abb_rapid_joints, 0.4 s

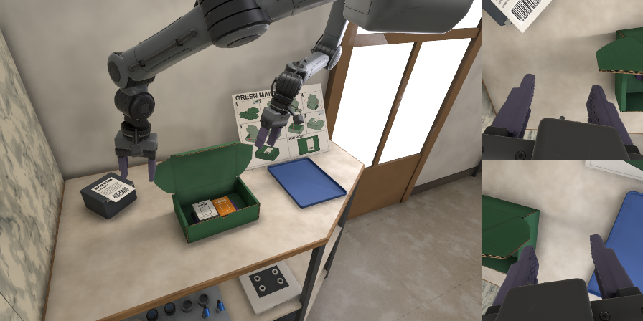R joints 0 27 -57 115 -14 -77 115, 279 -33 973, 28 13 -95, -59 -76 -28, 59. L joints 73 17 -109 47 -57 -2 45, 624 215 992, 13 3 -99, -97 -19 -14, 60. Torso joints 667. Base. Camera 308 797 1449, 5 -83 -56, -100 -8 3
T_ROB_R: MoveAbsJ [-0.4,27.3,-57.3,115.3,-14.4,-76.7,115.3], vmax, fine, tool0;
T_ROB_R: g_MoveTo 59.5;
T_ROB_L: MoveAbsJ [73.5,16.7,-108.6,46.8,-56.8,-2.0,45.0], vmax, fine, tool0;
T_ROB_L: g_MoveTo 59.7;
Set_torso [666.9];
Set_base [0.0,0.0,0.0];

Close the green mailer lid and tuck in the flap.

T_ROB_R: MoveAbsJ [-0.3,26.8,-57.1,114.9,-14.5,-76.7,115.2], vmax, fine, tool0;
T_ROB_L: MoveAbsJ [71.5,3.0,-112.3,23.7,-58.0,7.9,39.0], vmax, fine, tool0;
Set_base [-0.1,0.1,0.0];
